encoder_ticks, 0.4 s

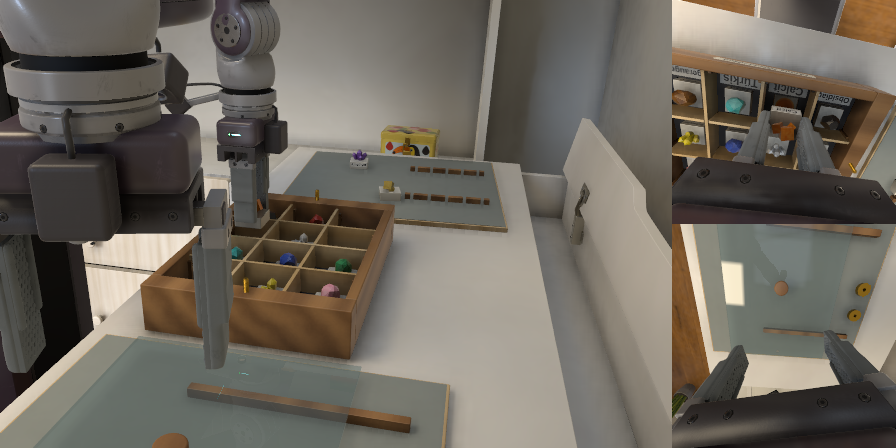R joints 46 45 20 93 0 21 28, 341 -480 171, 0 0 -100, 96 27 0, 94. L joints -48 38 52 91 31 -1 17, 253 -26 82, 0 1 -100, 0 100 1, 35. Torso joints 824. Base. Camera 519 -747 361, -19 91 -37, 98 22 2
2572,2558,2277,3112,2052,2290,2366,94,1499,2479,2643,3078,2405,2041,2238,35,824,0,0,2048

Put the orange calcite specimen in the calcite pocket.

2572,2558,2277,3112,2052,2290,2366,94,1499,2484,2726,2983,2399,2043,2244,0,824,0,0,2048
